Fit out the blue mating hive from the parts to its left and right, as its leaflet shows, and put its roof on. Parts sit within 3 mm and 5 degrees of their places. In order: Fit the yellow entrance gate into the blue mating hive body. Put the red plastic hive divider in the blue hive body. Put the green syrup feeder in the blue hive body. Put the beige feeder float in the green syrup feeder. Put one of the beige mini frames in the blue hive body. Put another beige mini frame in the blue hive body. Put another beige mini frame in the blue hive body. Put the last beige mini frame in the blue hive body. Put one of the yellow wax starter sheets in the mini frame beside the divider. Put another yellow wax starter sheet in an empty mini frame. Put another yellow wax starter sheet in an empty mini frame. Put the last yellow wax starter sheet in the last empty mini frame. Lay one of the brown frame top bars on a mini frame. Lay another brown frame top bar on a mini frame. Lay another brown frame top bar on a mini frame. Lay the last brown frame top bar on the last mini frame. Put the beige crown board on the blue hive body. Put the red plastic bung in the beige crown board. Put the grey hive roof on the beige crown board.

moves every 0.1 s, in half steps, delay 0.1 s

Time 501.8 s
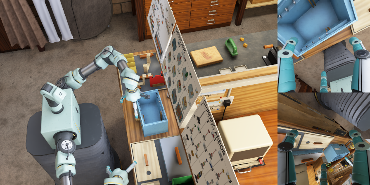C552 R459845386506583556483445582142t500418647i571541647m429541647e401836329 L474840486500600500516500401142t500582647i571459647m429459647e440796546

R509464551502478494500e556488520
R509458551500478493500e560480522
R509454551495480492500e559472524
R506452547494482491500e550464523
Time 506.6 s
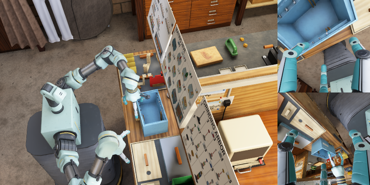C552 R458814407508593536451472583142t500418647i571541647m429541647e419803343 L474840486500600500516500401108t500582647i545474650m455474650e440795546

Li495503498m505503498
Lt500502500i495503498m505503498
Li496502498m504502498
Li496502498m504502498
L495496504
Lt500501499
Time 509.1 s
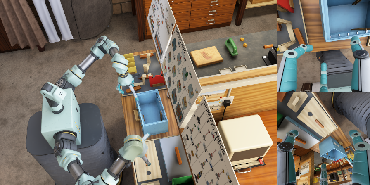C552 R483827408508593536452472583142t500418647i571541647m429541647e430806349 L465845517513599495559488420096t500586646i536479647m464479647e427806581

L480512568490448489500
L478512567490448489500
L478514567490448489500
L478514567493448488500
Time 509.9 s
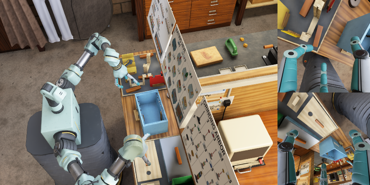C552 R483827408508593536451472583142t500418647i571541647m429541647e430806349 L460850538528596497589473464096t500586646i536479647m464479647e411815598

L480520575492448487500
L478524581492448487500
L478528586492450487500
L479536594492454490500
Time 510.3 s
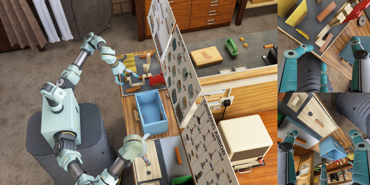C552 R483827408508593536451472583142t500418647i571541647m429541647e430806349 L457853549535594501593466490096t500586646i536479647m464479647e402820605

L483542599494462491500
L489544586496474495500
L495538566
L498526539
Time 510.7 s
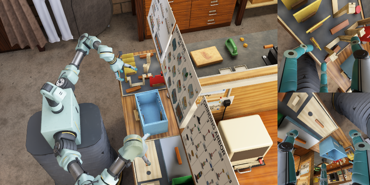C552 R483827408508593536451472583142t500418647i571541647m429541647e430806349 L455859563539592505591461512096t500586646i536479647m464479647e390827611

hold
hold
hold
hold
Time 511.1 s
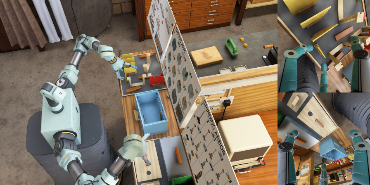C552 R483827409508593536452473583142t500418647i571541647m429541647e430806349 L455862568539592506591461515096t500586646i536479647m464479647e386829613

hold
L498498499
L499498497
R497498498
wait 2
R498496499
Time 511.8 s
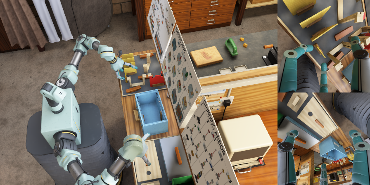C552 R483827408508593536452473583142t500418647i571541647m429541647e430806349 L455863568539592506591461515096t500586646i536479647m464479647e386829613

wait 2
L503504499
L510510499500498500500
L514516500
L516520501
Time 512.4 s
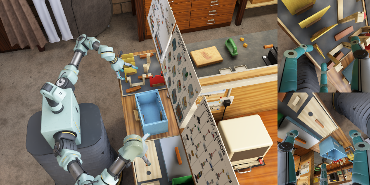C552 R483827408508593536451473583142t500418647i571541647m429541647e430806349 L456864568539592506591461515096t500586646i536479647m464479647e386829613

L513520502
L511518502
L506512502
hold
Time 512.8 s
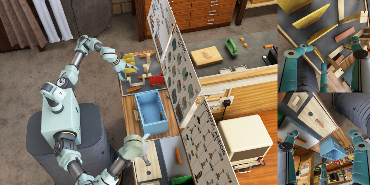C552 R483827408508593536451473583142t500418647i571541647m429541647e430806349 L459867568538592507591461515096t500586646i536479647m464479647e388831612

hold
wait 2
Li492505500m508505500
hold
Li493504500m507504500
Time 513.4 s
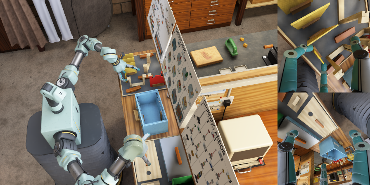C552 R483827408508593536451473583142t500418647i571541647m429541647e430806349 L459868568539592507591461515095t500586646i535480647m465480647e388831612

Li494503500m506503500
Li491503499m509503499
Li488503498m512503498
Li485503496m514503496
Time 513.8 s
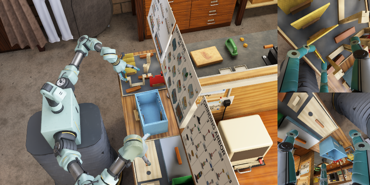C552 R483827408508593536451473583142t500418647i571541647m429541647e430806349 L459868568538592507591461515087t500586646i531484648m469484648e388831612

Li484503495m516502495
Li483502495m517501495
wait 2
L500484500
L498470499
L489458495
L477454485
L472456463i508502501m493502501
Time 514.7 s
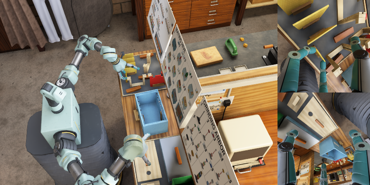C552 R483827408508593536451473583142t500418647i571541647m429541647e430806349 L459865568538592507591461516079t500586646i522482646m478482645e388830612

L470458435499500497500i512500503m488500503
L482458403501498496500i511499503
L497456376502498494500
L517458361501498491500
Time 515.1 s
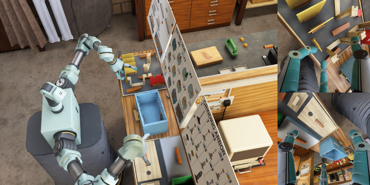C552 R483827408508593536451473583142t500418647i571541647m429541647e430806349 L455858561540592507590460516082t500586646i527485646m474484646e392826610

L530462355502498489500
L542470355500496488500
L548474357502496487500
L552480357502496487500
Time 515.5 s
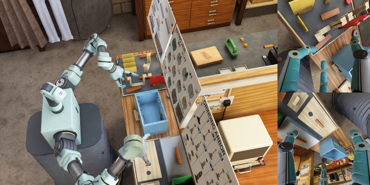C552 R483827408508593536452473583142t500418647i571541647m429541647e430806349 L459852539544589508588455516083t500586646i527485647m472484646e412818599

L555484357503496488500
L557488358502498489500
L557492361502498489500
L553500375
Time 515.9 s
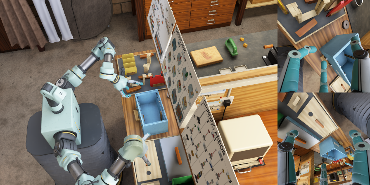C552 R483827408508593536452473583142t500418647i571541647m429541647e430806349 L467850518549586511585450518083t500586646i527485647m472484646e430811580

L548506390500500493500
L537514417
L527518441
L515514467
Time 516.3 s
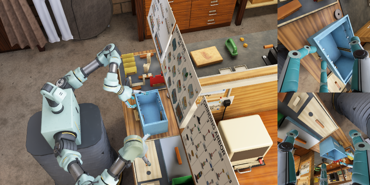C552 R483827408508593536452472583142t500418647i571541647m429541647e430806349 L475851499552585512583447518083t500586646i527485647m472484646e440808562

hold
hold
Li500499500
Li501499500
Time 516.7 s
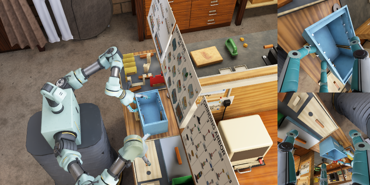C552 R483827408508593536451472583142t500418647i571541647m429541647e430806349 L478853495552584511582446518084t500586646i527484647m472484646e443809558

Li500499500
hold
hold
Li500501500
L497498505
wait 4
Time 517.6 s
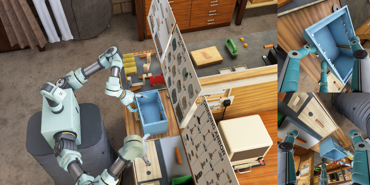C552 R483827408508593536452472583142t500418647i571541647m429541647e430806349 L478853495553584511582446518084t500586646i528484647m472484646e443810558

Li508495500m492495500
hold
hold
hold
L497496501
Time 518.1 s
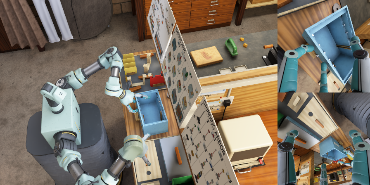C552 R483827408508593536452472583142t500418647i571541647m429541647e430806349 L478853495553584511582446518095t500586646i535480647m465480647e443810558

hold
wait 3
L492498516
L486498532
L478498552
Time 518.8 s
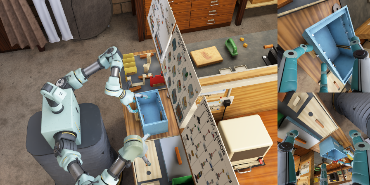C552 R483827408508593536452472583142t500418647i571541647m429541647e430806349 L477853496553584511582446518096t500585646i536479647m464479647e442809558

L471498567
L464498584499500502500
L456500600499500504500
L448500617498502506500
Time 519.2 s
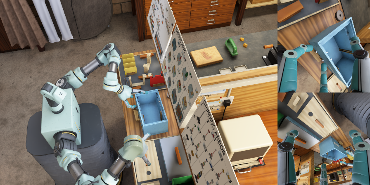C552 R483827408508593536451472583142t500418647i571541647m429541647e430806349 L473853506552584511583446518096t500585646i536479647m464479647e438810567

L443500628498502506500
L439500634499502509500
L437502638499502509500
L440506640499504509500
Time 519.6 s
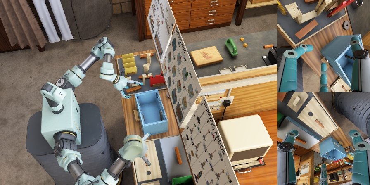C552 R483827408508593536451472583142t500418647i571541647m429541647e430806349 L465853525550586510585450517096t500586646i536479647m464479647e427813585

R497498501 L443510642499504509500
L452516643499504509500
L459522643499502509500
L471530636498502506500
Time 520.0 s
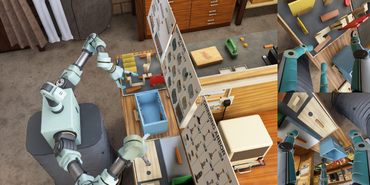C552 R483827408508593536452472583142t500418647i571541647m429541647e430806349 L457855546546589508587454516096t500586646i536479647m464479647e407819602

L479536627
L491536602
L498532573
L501520539502500501500
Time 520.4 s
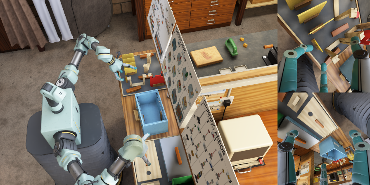C552 R483827408508593536451473583142t500418647i571541647m429541647e430806349 L455860565544590507588456515096t500586646i536479647m464479647e388828612

L501510517
hold
hold
hold
hold
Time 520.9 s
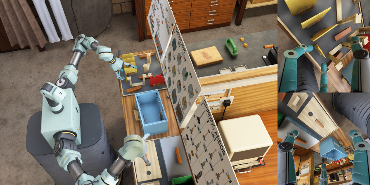C552 R483827408508593536451473583142t500418647i571541647m429541647e430806349 L455863568543590507589456515096t500586646i536479647m464479647e384830613

hold
hold
L499498497
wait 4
L506500499
L514506497
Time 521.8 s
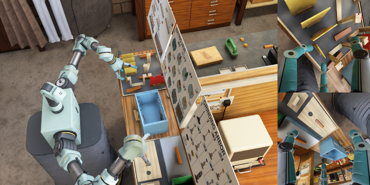C552 R483827408508593536451473583142t500418647i571541647m429541647e430806349 L455863568543590507589456515096t500586646i536479647m464479647e384830613

L518512498
L520518499
L516520501
L513518502
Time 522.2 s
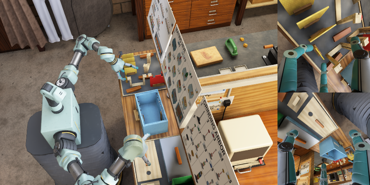C552 R483827408508593536452473583142t500418647i571541647m429541647e430806349 L458864568543590507589456515096t500586646i536479647m464479647e386830613

L509512501
L504506501
hold
hold
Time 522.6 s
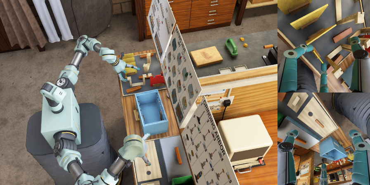C552 R483827408508593536451473583142t500418647i571541647m429541647e430806349 L460867568543590507589456515096t500586646i536479647m464479647e387831613

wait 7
L498496503
hold
hold
hold
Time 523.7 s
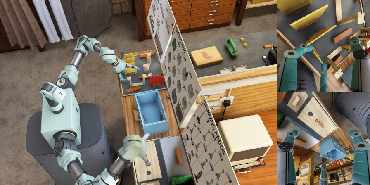C552 R483827408508593536451473583142t500418647i571541647m429541647e430806349 L460867568543590507589456515096t500586646i536479647m464479647e387831613

hold
Li492505500m508505500
hold
hold
Li494503500m506503500
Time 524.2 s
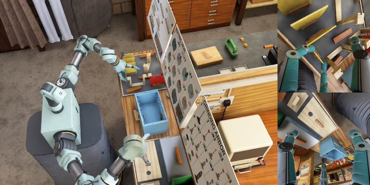C552 R483827408508593536451473583142t500418647i571541647m429541647e430806349 L460867569543590507589456515089t500586646i532483647m468483647e387831613

Li491503499m509503499
Li488503497m512503498
Li485503496m515504497
Li483503495m517503495
Li482502495m519503495
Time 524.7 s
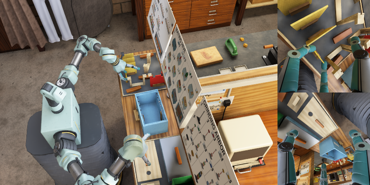C552 R483827408508593536451473583142t500418647i571541647m429541647e430806349 L460867569543590507589456515087t500586646i530484647m470484647e387831613

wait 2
L497486501
L494472498
L486458496
L479450489
L473448468
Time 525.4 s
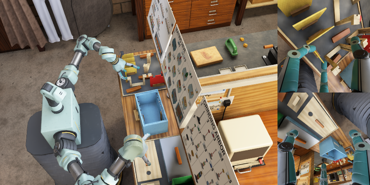C552 R483827408508593536451473583142t500418647i571541647m429541647e430806349 L459863568543590507589456515087t500586646i530484647m470484647e387830613

L473450442
L485454406499500497500
L499460380502498494500
L517464361501498491500
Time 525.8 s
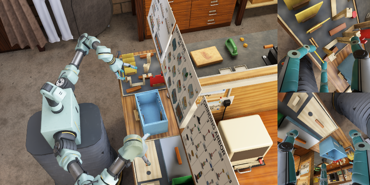C552 R483827408508593536451473583142t500418647i571541647m429541647e430806349 L456856559544590507588455515087t500586646i530484647m470484647e391826611

L529470352502498489500
L538476350500498488500
L543480349502496487500
L549484351502496487500
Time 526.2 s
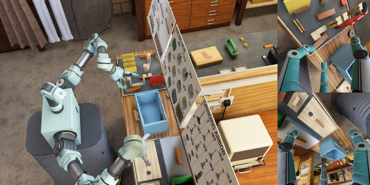C552 R483827408508593536452473583142t500418647i571541647m429541647e430806349 L460852537549587509585451516087t500586646i530484647m470484647e411818600

L551486352502496487500
L554490354502498487500
L555492357500498488500
L552500369501498491500
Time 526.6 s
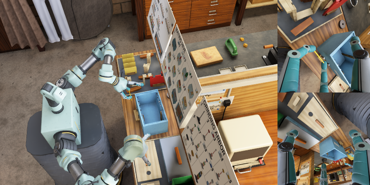C552 R483827408508593536452473583142t500418647i571541647m429541647e430806349 L469850515554583511582445517087t500586646i530484647m470484647e430810580

L547504387
L536512416501500496500e541490415
L527516441e528498442
L515514467
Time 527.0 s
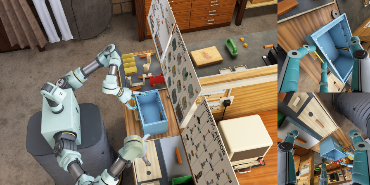C552 R483827408508593536452472583142t500418647i571541647m429541647e430806349 L476851498556582512580442517087t500586646i530484647m470484647e440808562

hold
hold
Li495500499m504500499
Li493500498m505500498
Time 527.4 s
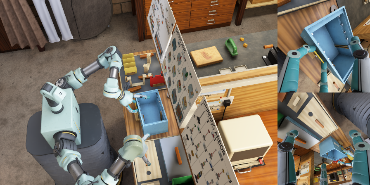C552 R483827408508593536451473583142t500418647i571541647m429541647e430805349 L477852494557581512580442517087t500586646i531484647m470484647e442807557

Li490500497m507500497
Li487501496m509501497
Li485502496m512502496
Li484503496m515503496
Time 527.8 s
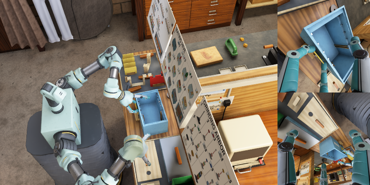C552 R483827408508593536452472583142t500418647i571541647m429541647e430806349 L478853494557581512580442517088t500586646i530483647m468483647e442807557

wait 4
L498498503
hold
hold
L495500504501500496500i498502500m505501500
L495502504502500494500i497503500m508502500
L495508504501500491500i495504500m512503500
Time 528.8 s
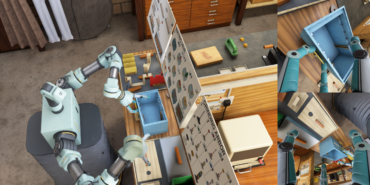C552 R483827408508593536452472583142t500418647i571541647m429541647e430806349 L478853495557581512579442517088t500586646i530483647m468483647e442807558

L495514504503500492500i492504499m513503499
Li488504497m516504497
Li485504496m516504495
hold
